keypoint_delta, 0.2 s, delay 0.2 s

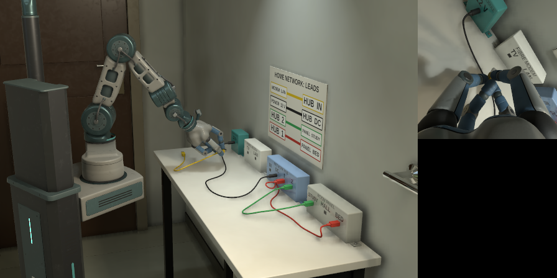R 30 600 1927, 62 71 33, 47 0 -88, 10, tips 0 -11 157, 22 0 158, 0 18 162, 12 0 137. Base. Camera 666, 0 28 96, 100 0 0

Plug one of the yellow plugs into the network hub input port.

R518502444516498477504498492t500508495i500500500m500488494r500500500 B500500500
